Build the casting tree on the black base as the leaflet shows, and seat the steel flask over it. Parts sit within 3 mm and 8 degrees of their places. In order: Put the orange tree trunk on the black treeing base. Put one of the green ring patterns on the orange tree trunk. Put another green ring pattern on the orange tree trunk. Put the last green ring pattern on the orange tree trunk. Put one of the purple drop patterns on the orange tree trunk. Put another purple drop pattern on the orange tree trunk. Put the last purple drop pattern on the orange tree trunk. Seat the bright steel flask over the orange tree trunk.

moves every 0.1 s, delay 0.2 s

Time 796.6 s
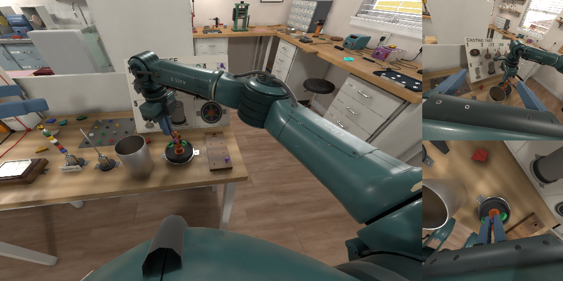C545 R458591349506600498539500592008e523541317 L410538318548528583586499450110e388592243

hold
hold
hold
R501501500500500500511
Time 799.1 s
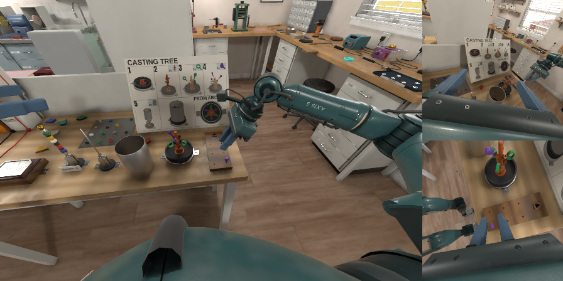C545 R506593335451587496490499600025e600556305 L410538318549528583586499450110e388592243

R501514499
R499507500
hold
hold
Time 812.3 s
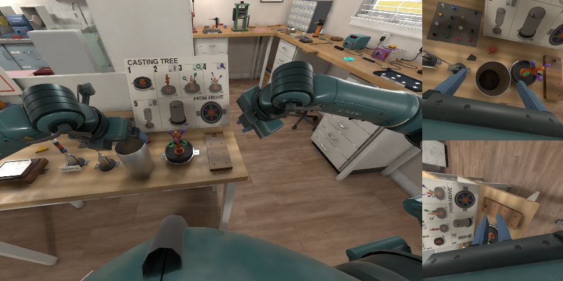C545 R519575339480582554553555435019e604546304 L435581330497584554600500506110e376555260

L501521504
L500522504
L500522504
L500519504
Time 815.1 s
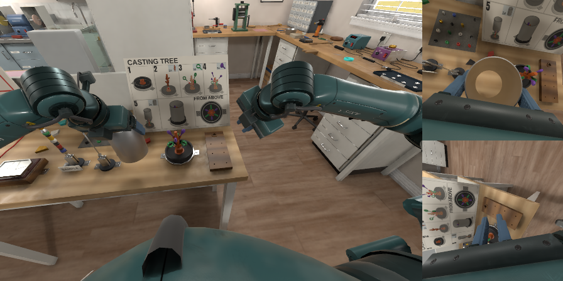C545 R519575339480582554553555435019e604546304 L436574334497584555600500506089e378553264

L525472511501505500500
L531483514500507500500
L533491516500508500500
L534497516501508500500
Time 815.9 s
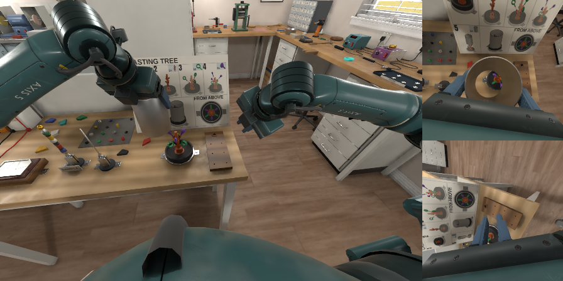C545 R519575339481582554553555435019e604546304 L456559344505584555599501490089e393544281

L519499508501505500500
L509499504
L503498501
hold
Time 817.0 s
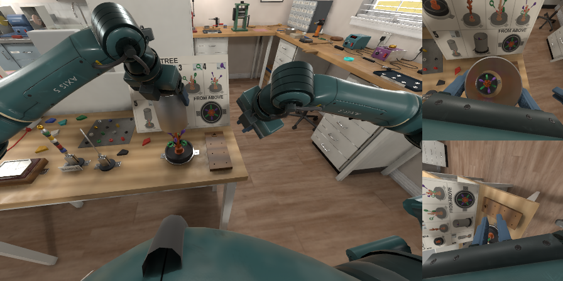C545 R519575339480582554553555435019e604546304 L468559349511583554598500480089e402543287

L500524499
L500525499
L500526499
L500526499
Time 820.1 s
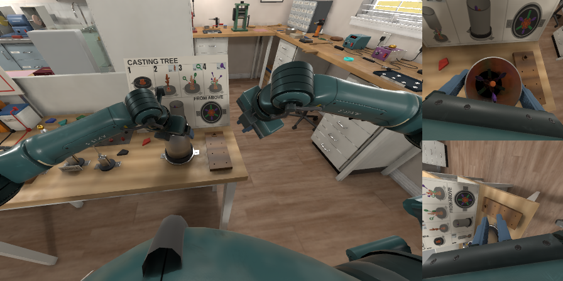C545 R519575339480582554553555435019e604546304 L468592350511583555598500480104e399560282

L499492496
L498482493
L498472490
L498465488
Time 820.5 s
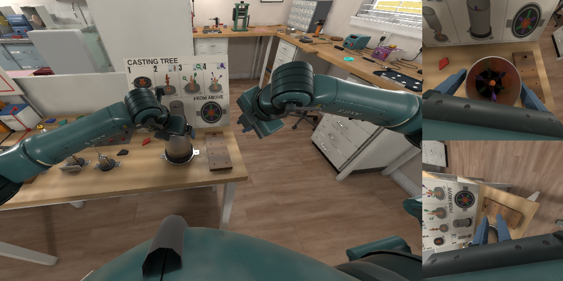C545 R519575339480582554553555435019e604546304 L468591349511583554598500480110e398560282

L497463484
L496461481
L495461479
L496464479
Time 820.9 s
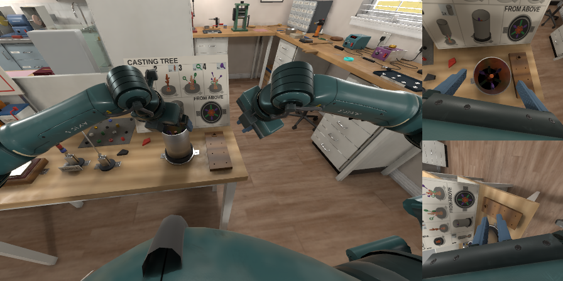C545 R519575339480582554553555435019e604546304 L467577344511583555598500480110e396554282

L497472484
L498481490
L499491495
L500497498
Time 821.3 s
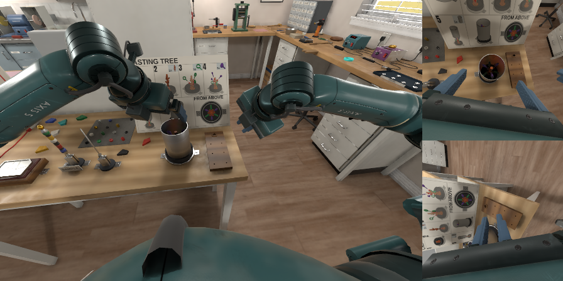C545 R519575339480582554553555435019e604546304 L465562335511583555598500480110e394546282

hold
hold
hold
hold
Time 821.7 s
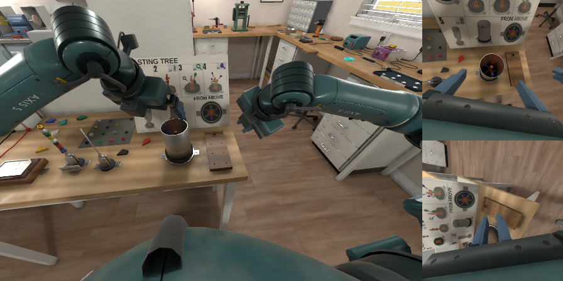C545 R519575339480582554553555435019e604546304 L465559334511583554598500480110e394545282

hold
hold
hold
hold
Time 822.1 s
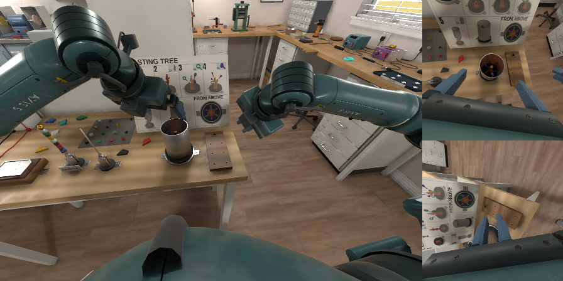C545 R519575339480582554553555435019e604546304 L465559334511583554598500480110e394545282

hold
hold
hold
hold
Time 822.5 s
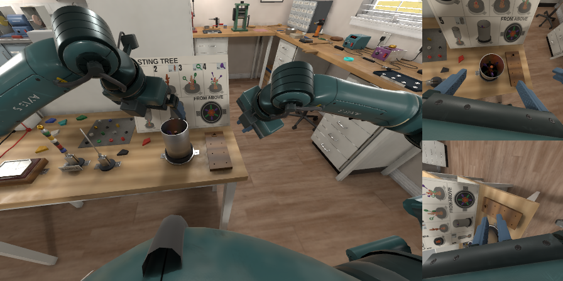C545 R519575339480582554553555435019e604546304 L465559334511583554598500480110e394545282

done
